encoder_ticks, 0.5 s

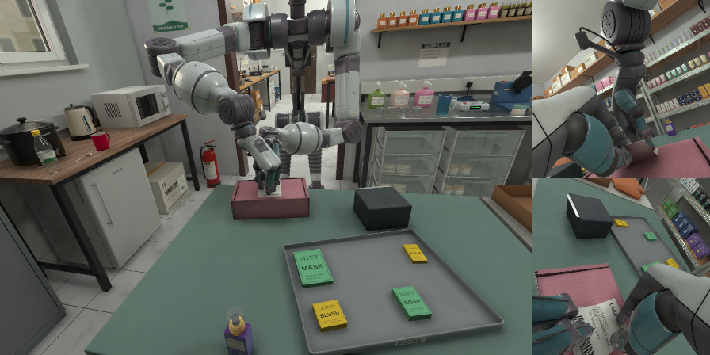R joints 93 41 -103 93 76 -45 10, 713 -113 94, -12 -13 -98, 68 71 -18, 4, tips 21 40 153, 24 74 154, 8 55 93. L joints 26 6 -56 101 -71 -72 89, 639 -103 112, 80 6 -60, -56 -30 -77, 0, tips 22 -47 153, 25 -65 155, 9 -56 78. Torso joints 541. Base. Camera 1409 -10 479, -89 -12 -45, -10 99 -7
3111,2513,876,3103,2917,1539,2167,4,21,40,153,24,74,154,8,55,93,2341,2119,1416,3193,1244,1229,3055,0,22,-47,153,25,-65,155,9,-56,78,541,0,0,2048

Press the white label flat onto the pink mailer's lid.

3111,2512,875,3101,2916,1537,2167,7,21,40,153,23,79,155,8,55,93,2341,2102,1450,3229,1342,1216,2954,6,21,-36,153,24,-76,155,9,-55,84,540,0,0,2048
